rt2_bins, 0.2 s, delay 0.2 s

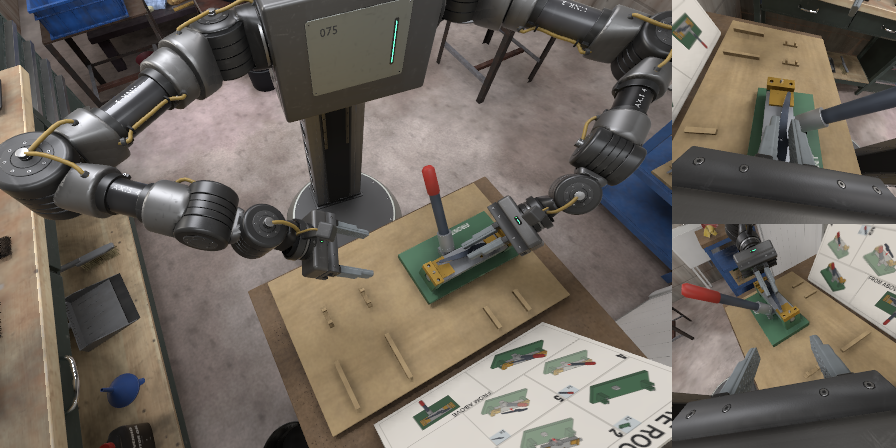R 504 -126 171, 21 79 -57, 97 -26 0, 70. L 544 106 96, 2 -80 -60, -100 -2 0, 14. Camera 719 -231 752, -45 12 -89, 32 95 -4

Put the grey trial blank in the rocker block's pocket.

0 128 128 128 128 128 128 92 128 127 125 132 128 126 231
